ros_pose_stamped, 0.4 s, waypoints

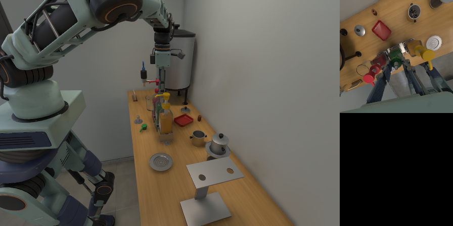R 440 189 219, 0 0 -100, -1 -100 0, 34. Base. Camera 380 -491 510, 13 85 -52, 99 -13 4
pose: {position: {x: 0.4400, y: 0.1893, z: 0.2188}, orientation: {x: 1.000, y: -0.004, z: -0.001, w: 0.000}}
gripper: {position: 0.0339}
base: {forward: 0.0000, left: 0.0000, turn_left: 0.000}

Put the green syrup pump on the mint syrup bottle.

pose: {position: {x: 0.4403, y: 0.1884, z: 0.2118}, orientation: {x: 0.953, y: 0.302, z: 0.004, w: -0.001}}
gripper: {position: 0.0215}
base: {forward: 0.0000, left: -0.0002, turn_left: 0.000}
